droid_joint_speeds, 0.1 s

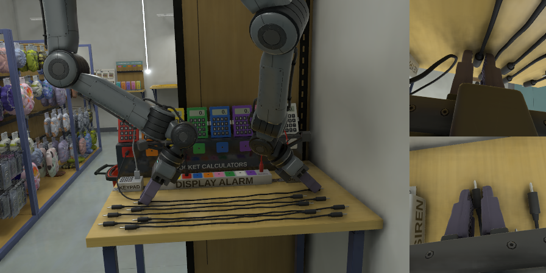R joints 41 14 -105 48 -4 -56 -48, 529 -215 819, 60 -38 -70, -54 -84 0, 15. L joints -8 0 -44 70 1 -98 11, 132 58 818, -46 32 -83, -56 -83 -1, 16. Torso joints 669. Base. Camera -306 -734 1185, 62 75 -22, 76 -65 -4

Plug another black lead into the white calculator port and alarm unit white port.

[0.00, 0.00, 0.00, 0.02, 0.00, -0.03, 0.00, 1.00, 0.00, -0.01, 0.01, -0.02, -0.01, -0.02, -0.02, 1.00, -0.002, 0.000, 0.000, 0.00]
